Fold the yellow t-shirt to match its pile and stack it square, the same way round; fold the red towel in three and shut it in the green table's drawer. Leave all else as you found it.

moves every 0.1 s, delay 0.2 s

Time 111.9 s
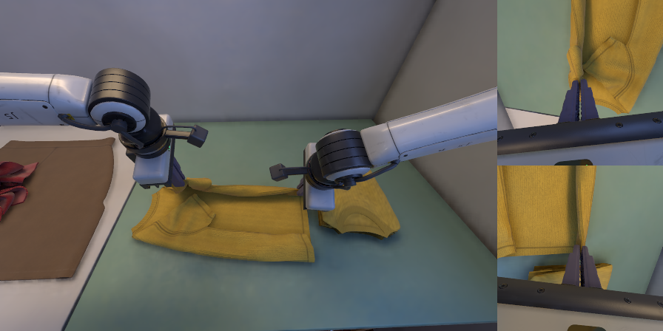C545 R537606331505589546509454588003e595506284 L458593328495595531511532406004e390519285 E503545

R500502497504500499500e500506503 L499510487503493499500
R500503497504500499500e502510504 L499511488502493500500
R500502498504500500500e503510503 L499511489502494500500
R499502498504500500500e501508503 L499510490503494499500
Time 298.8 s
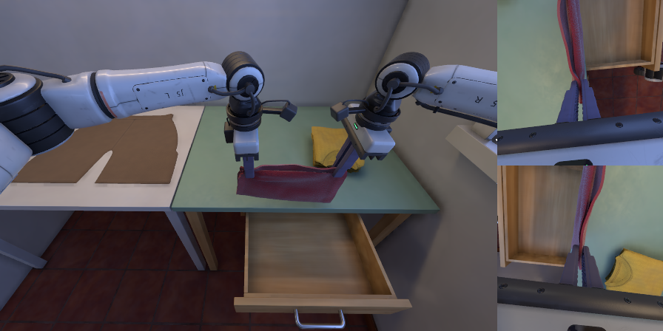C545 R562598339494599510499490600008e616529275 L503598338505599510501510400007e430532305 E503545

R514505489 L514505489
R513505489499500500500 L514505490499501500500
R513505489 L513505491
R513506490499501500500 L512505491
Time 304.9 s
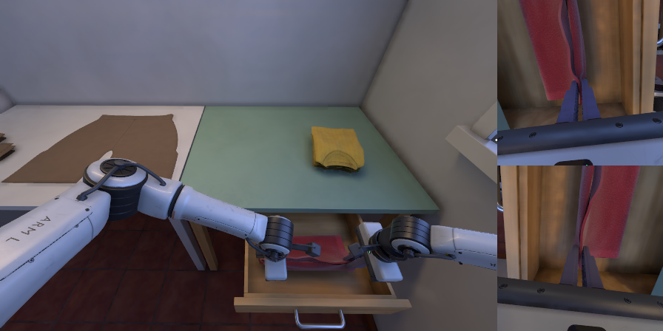C545 R577659301495599513501487599008e630551253 L518659302506599514498514401007e445564301 E503545

R500510495499500500500 L500509495499500500500
R500509496 L500509495
R500509496e498501504 L500509496
R500508496 L500508497
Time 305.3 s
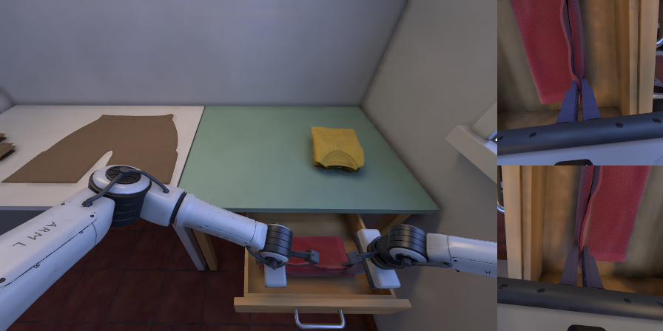C545 R577664299495599513501487599008e629554253 L518664300506599513499513401007e446567299 E503545

R500504499
L500501500
hold
hold
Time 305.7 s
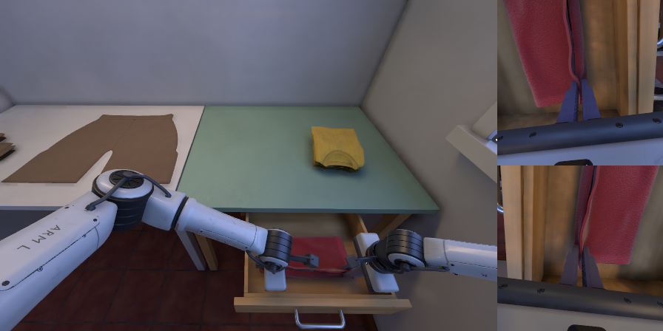C545 R577666298495599513501487599008e629554254 L518666299506599513499513401007e446568299 E503545

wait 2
R501499500499500500518 L500500499499500500518
R501498499499500500536 L499499499499500501536
R500498499499500500500 L499498499499500501500
R500497498498500500540 L500497498498500500540
R500496498498500500540 L500497498497500500540
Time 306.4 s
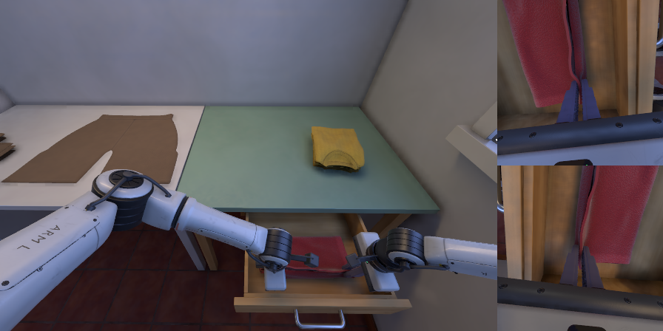C545 R577665298495599512501488599008e629553254 L518666299505599512499512401007e446568299 E503545

R500496498498500500500 L500496498498500500527
R500497498497500500500 L500495499498500500500
R500496499 L500495500498500500500
R500493501499500500500 L500494500
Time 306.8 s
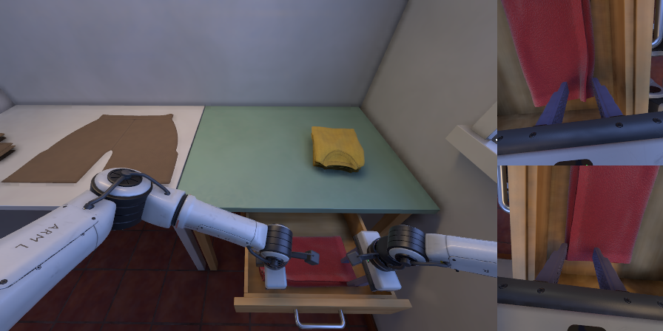C545 R577664297495599509501491600052e629553254 L518664298505600509499509400047e446568299 E503545

R500490500 L500490500499500500500
R500485500499500500500 L500485500499500500500
R500480500498500500500 L500480500498500500500
R500474500 L500474500
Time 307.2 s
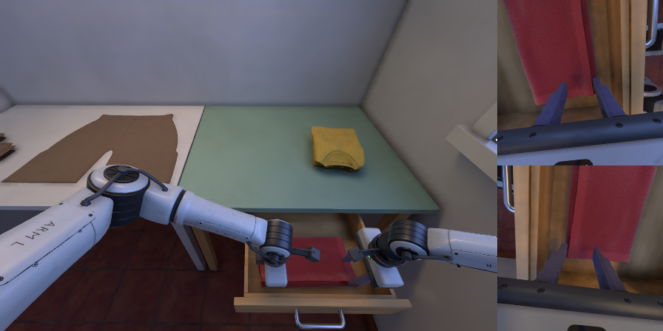C545 R577661297495600507501493600052e629551254 L518661298505600506499506400052e445566300 E503545

R499469500 L500469500
R500467500 L500467500
R500467500 L500467500
R500470500 L500470500
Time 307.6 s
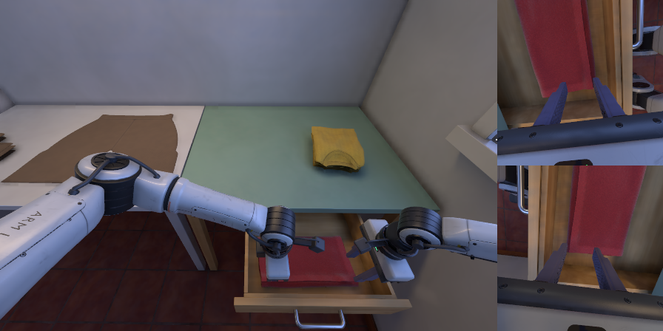C545 R577648297495600505501495600052e632546250 L518648298505600505499505400052e443558303 E503545

R500474500 L500474500
R500481500 L500480500
R500486500 L501486500
R500493500 L500493500
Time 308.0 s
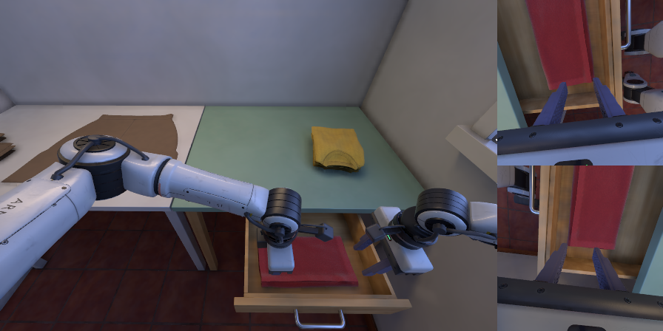C545 R577635297495600505501495600052e634542247 L518635298505600505499505400052e442552304 E503545

L500498500
R500500501
hold
R500500500
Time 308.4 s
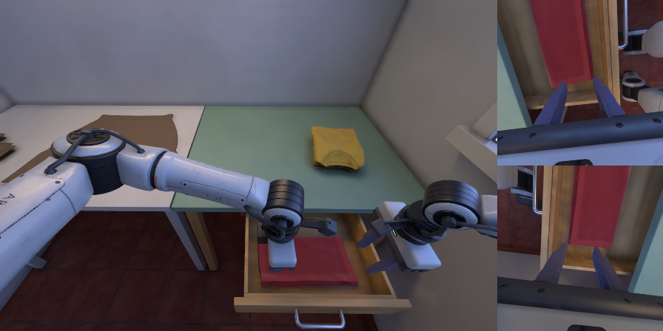C545 R577632297495600505501495600052e634542246 L518632298505600505499505400052e442551305 E503545

hold
R499500497499500500487 L497499500
R497501493 L493497501
R495501489498500500486 L488495502500500501500
R494501487498500499500 L486494502
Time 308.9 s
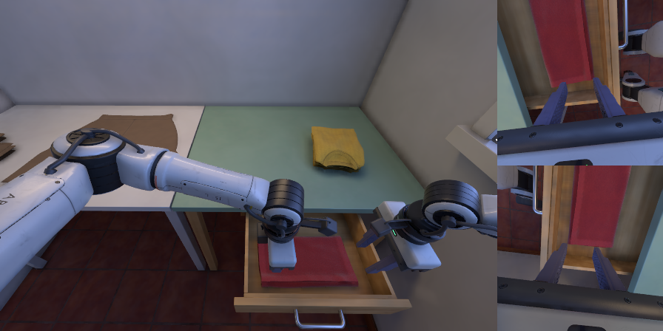C545 R577632296495600504501496600052e634542246 L517632298505600505499505400052e440551305 E503545

R493502486498500499500e499499503 L485494502
R493502484497500499500e499497504 L483494502500500501500
R492502484497500499497e499499504 L481493502
R491504483497500499500 L480493502500500501500
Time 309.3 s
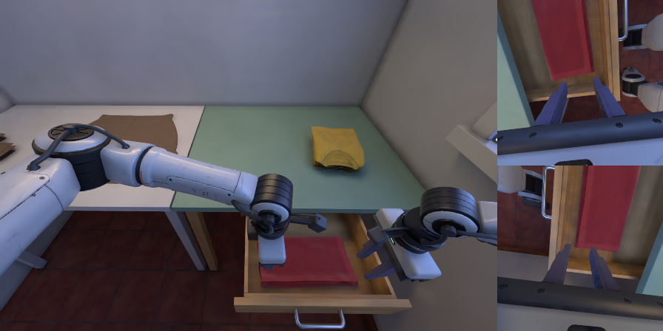C545 R574633291496600502501498600038e634542246 L512630299504600505499505400052e436549305 E503545

R490504483497500499500 L480493503500499502500
R490504483496500499500 L479493503
R489505483496500499496 L478493502500500501500
R488505482496500499500 L477493502
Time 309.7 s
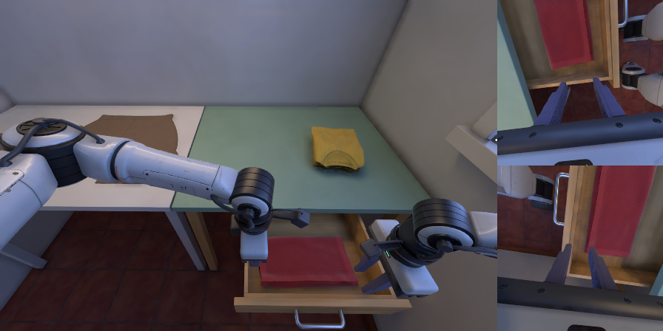C545 R571634284498600497501503600035e633542249 L503627300503600505499505400052e428547304 E503545

R487505482497500499500 L476493503500500502500
R485506482498500499500 L475494503e480490495
R484507482498500500496 L475495502
R483508482 L475495502
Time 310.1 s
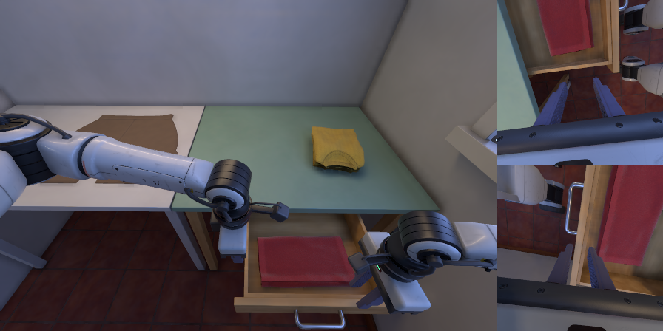C545 R565637276499600492501508600031e631545253 L493624301501600505499505400052e418544303 E503545

R482509483 L474495502
R483510485499500500500 L474496502
R485511490500500500500 L475496502
R487513495502500500500 L476496502
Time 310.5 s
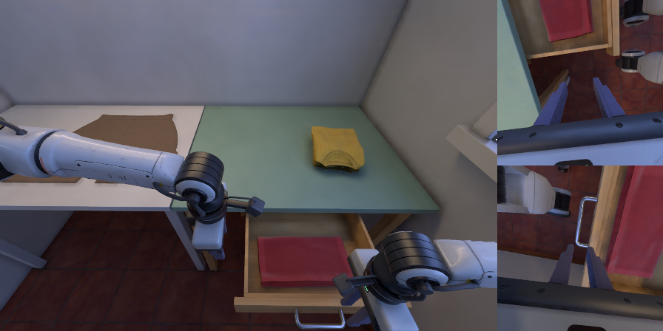C545 R558640268499600490501510600027e627549259 L482621302501600505499505400052e407540299 E503545

R489516498503500500497e490511511 L476496502
R490519499504500500500e491512509 L476497502
R492520500505500500500e493515504 L477497502
R495520500506500500500e494514502 L479497501
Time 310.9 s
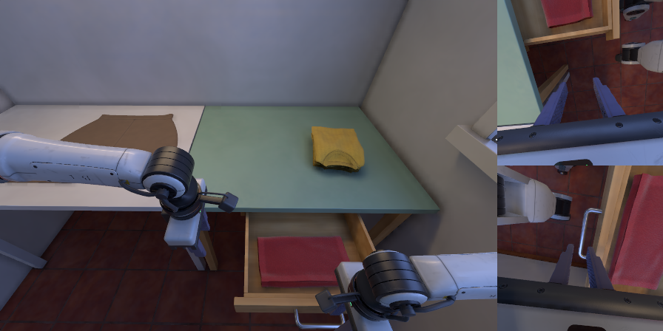C545 R552646265500600492501508600027e623555264 L471619303501600505499505400052e396539293 E503545

R498520500505500500500 L480498501
R499518500503500501500 L480498501
R500516500503500501500 L481498501
R500515501503500500500 L483498501
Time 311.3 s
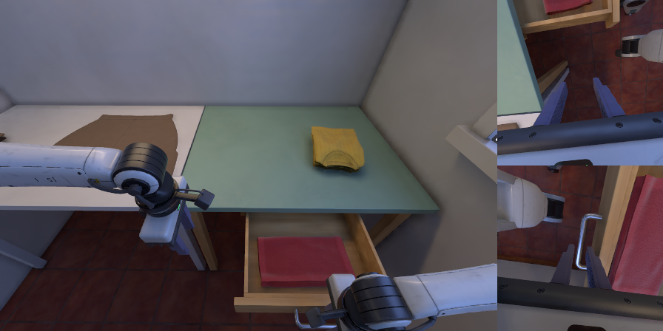C545 R549655265500600500501500600024e619561266 L461618303501600505499505400052e388538286 E503545

R500514500502500500500 L485499501
R500513500502500500500 L486500501
R500509500 L490500501
R500504500 L495500500
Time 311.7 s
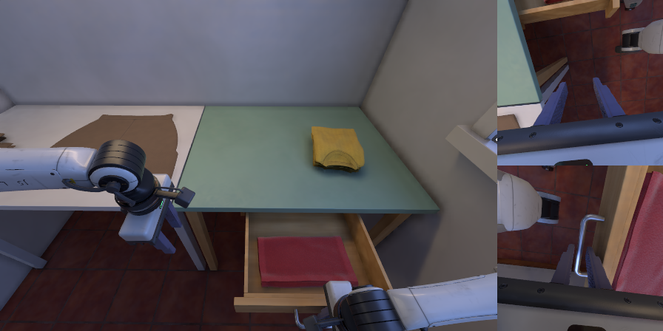C545 R549662265500600504501496600024e618565265 L453617304501600505499505400052e382537280 E503545

L499500500
hold
hold
R500500501500500500476
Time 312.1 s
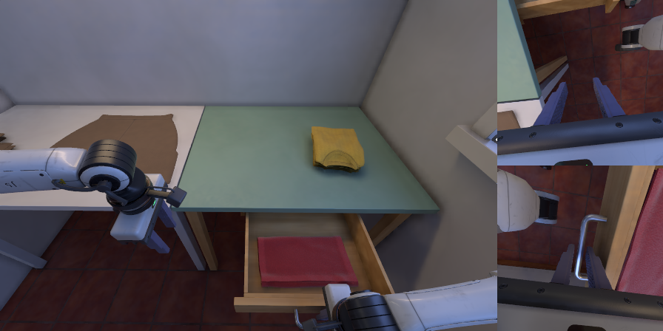C545 R549665265500600505501495600024e618566264 L450617304500600505499505400052e380537277 E503545

R501500501
hold
hold
hold
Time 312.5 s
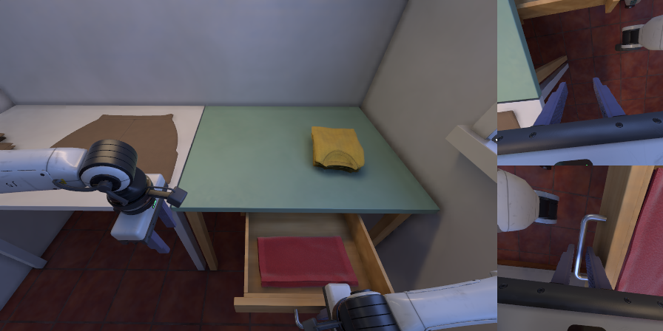C545 R549665265500600505501495600014e618566264 L450617304500600505499505400052e380537277 E503545

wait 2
R500500502501501499500
R499500505
R499500509502501499500
R499500513
R500500518503501500500
